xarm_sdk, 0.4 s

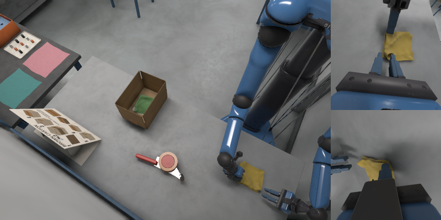R 516 -14 20, -1 55 -84, 9 -83 -55, 0. L 526 127 60, -4 -75 -67, -100 1 4, 22. Base. Camera 826 -233 1239, -35 -26 -90, -51 86 -5
right.set_servo_cartesian([515.7, -13.6, 20.4, -146.7, -2.4, 4.3])
right.set_gripper_position(0)
left.set_servo_cartesian([526.0, 126.8, 59.5, 176.6, -48.2, -88.1])
left.set_gripper_position(200)
base.move(0.0, 0.0, 0.0)

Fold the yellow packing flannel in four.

right.set_servo_cartesian([508.3, -22.4, 39.1, -150.9, -2.6, 5.0])
right.set_gripper_position(172)
left.set_servo_cartesian([526.0, 126.8, 59.7, 176.6, -48.2, -88.1])
base.move(0.0, -0.1, 0.0)
